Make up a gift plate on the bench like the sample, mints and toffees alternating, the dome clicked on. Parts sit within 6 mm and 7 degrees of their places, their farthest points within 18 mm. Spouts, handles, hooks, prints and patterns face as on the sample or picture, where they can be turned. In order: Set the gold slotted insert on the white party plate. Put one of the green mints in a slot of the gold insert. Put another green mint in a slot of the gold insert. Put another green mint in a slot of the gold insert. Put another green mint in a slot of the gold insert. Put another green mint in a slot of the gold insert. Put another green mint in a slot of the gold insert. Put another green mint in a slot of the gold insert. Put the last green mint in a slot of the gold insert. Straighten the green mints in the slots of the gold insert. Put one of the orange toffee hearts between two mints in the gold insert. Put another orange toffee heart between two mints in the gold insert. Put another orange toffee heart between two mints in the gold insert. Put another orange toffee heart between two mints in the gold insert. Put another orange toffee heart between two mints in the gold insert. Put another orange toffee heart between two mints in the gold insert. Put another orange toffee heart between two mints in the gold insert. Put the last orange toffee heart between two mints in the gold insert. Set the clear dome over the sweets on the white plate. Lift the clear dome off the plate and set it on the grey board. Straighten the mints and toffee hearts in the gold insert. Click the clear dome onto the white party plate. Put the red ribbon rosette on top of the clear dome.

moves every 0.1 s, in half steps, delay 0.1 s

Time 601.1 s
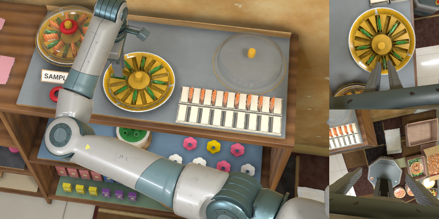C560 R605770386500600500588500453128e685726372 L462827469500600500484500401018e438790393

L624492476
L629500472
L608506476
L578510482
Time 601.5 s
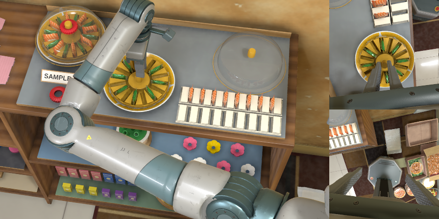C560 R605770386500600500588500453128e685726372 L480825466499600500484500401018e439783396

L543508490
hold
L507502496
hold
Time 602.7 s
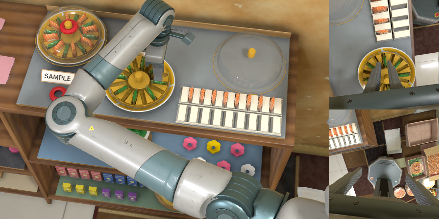C560 R605770386500600500588500453128e685726372 L490826465500600500484500401018e440778398

hold
L501530496
L501554498
L501560496
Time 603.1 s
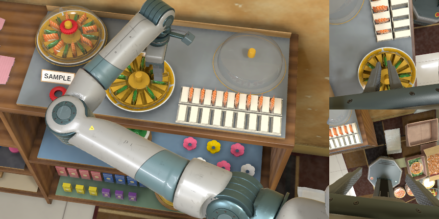C560 R605770386500600500588500453128e685726372 L490830465500600500484500401018e440779398

L501540498
L501518498
hold
hold
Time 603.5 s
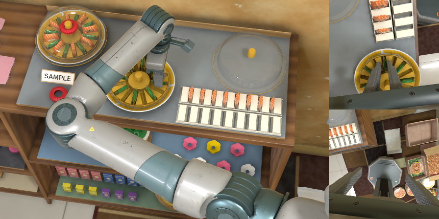C560 R605770386500600500588500453128e685726372 L490835465500600500484500401018e440780397

L499502498500500500497
hold
L499500498500500500497
hold
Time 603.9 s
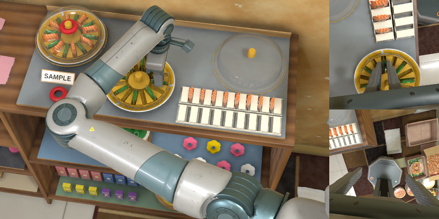C560 R605770386500600500588500453128e685726372 L490835465500600500484500401012e440780397

L501500496500500500497
L501500496
L501500496500500500497
hold
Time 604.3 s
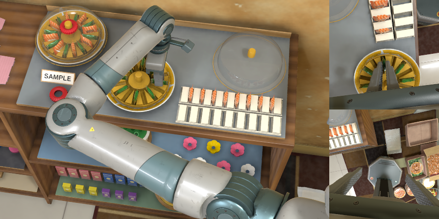C560 R605770386500600500588500453128e685726372 L490835465500600500484500401009e440780397

hold
hold
hold
hold
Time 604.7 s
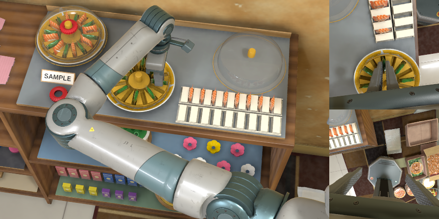C560 R605770386500600500588500453128e685726372 L490835465500600500484500401009e440780397

hold
hold
L499500498500500500509
hold
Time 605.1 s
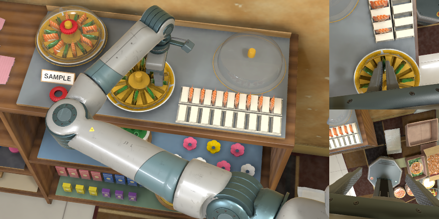C560 R605770386500600500588500453128e685726372 L490835465500600500484500401018e440780397

hold
hold
hold
hold
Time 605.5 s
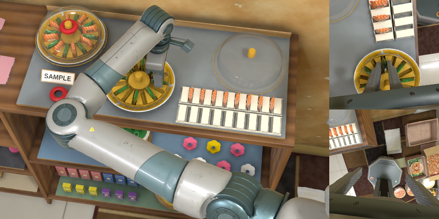C560 R605770386500600500588500453128e685726372 L490835465500600500484500401018e440780397

hold
hold
hold
hold
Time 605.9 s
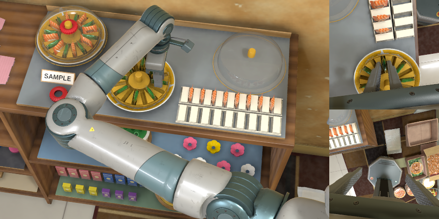C560 R605770386500600500588500453128e685726372 L490835465500600500484500401018e440780397

hold
hold
hold
L501474496
L501450498500498500500
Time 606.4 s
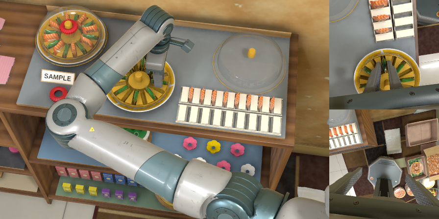C560 R605770386500600500588500453128e685726372 L490835465500600500484500401018e440780397

L501442502502490499500
L498454509500476500500
L496472522500448500500
L491482536500424500500
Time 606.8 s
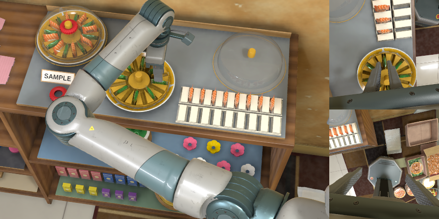C560 R605770386500600500588500453128e685726372 L490827466500600500492500400018e440776399

L490490544500406500500
L490498546500404500500
L492504538501420502500
L495508526502444501500
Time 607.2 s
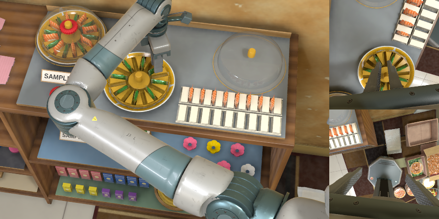C560 R605770386500600500588500453128e685726372 L488825473500600499541499409018e442768403

L497508513502468501500
L499504504502486499500
hold
hold
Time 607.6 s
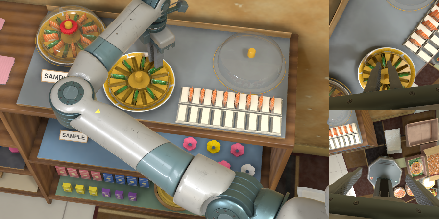C560 R605770386500600500588500453128e685726372 L487826476500600500558500419018e443766403

L501528498
L499554498
L499560498
L499540498
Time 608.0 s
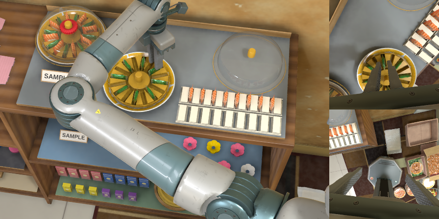C560 R605770386500600500588500453128e685726372 L487831476500600500558500419018e443767403

hold
L501506496
hold
L501500498500500500497
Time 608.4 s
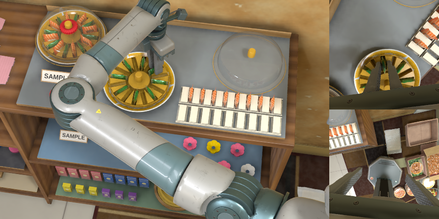C560 R605770386500600500588500453128e685726372 L487835476500600500558500419018e443768403

hold
L501500498500500500497
hold
L499500496500500500497
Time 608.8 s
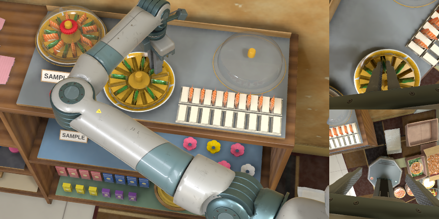C560 R605770386500600500588500453128e685726372 L487835476500600500558500419012e443768403

hold
L499500498500500500497
L501500498
hold
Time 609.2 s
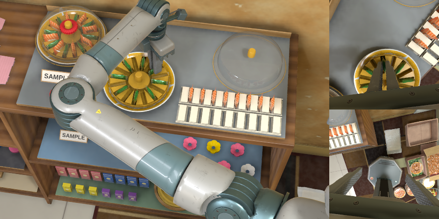C560 R605770386500600500588500453128e685726372 L487835476500600500558500419009e443768403

hold
hold
L499500498
hold
hold
L501500498500500500509
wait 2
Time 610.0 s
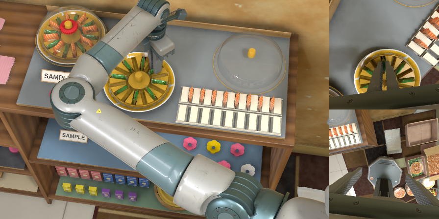C560 R605770386500600500588500453128e685726372 L487835476500600500558500419018e443767404

hold
hold
hold
hold
